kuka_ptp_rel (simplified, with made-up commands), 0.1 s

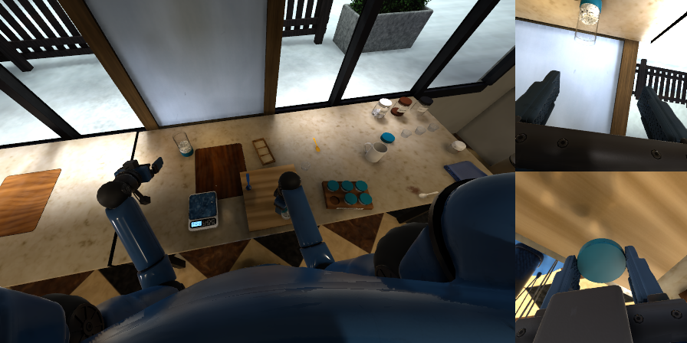R joints -6 -5 108 0 -103 -39, 400 -182 93, 0 0 -100, 70 -71 0, 56. L joints 20 1 123 18 -69 -18, 576 330 312, 85 0 -53, 0 100 0, 94. Torso joints 741. Base. Head -10 57. Camera 99 -12 894, 53 -10 -84, -18 -98 0

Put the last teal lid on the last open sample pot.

R: PTP_REL {A1 0.56, A2 -0.63, A3 0.42, A4 0.01, A5 0.21, A6 -0.56}
R: GRIP(46.5)
